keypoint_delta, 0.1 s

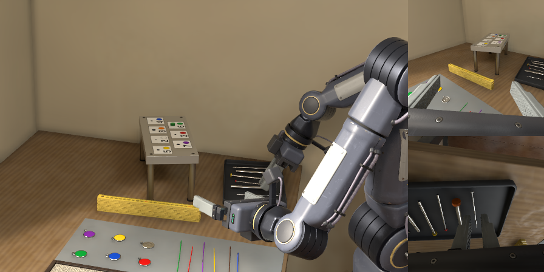R 188 720 1447, -45 89 -1, 3 0 -100, 15. L 76 620 1163, -53 17 83, 85 15 51, 110. Camera 760, 2 39 92, 100 -6 0

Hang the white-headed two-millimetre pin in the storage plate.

R501499502 L500500500500500500500500500
